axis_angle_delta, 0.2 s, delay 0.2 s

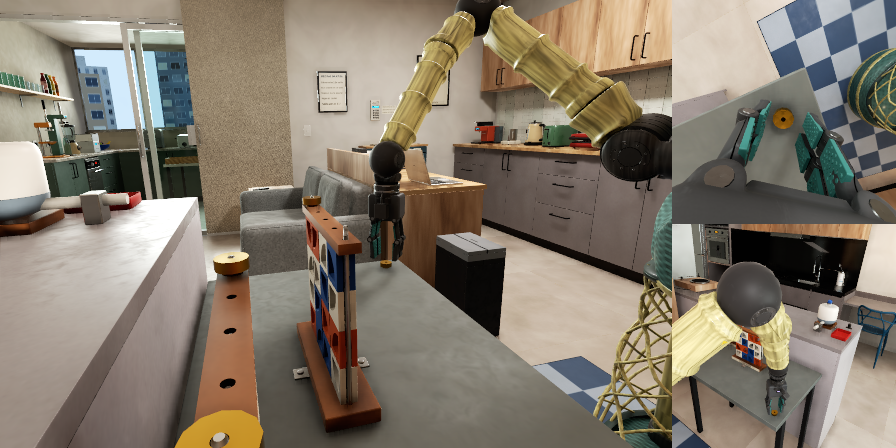R 524 -584 46, 0 0 -100, -49 87 0, 45. Base. Camera 1145 106 350, -55 -80 -24, -82 57 -3

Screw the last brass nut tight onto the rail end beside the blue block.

position: 0.1 -0.1 -2.3; gripper: 1.9
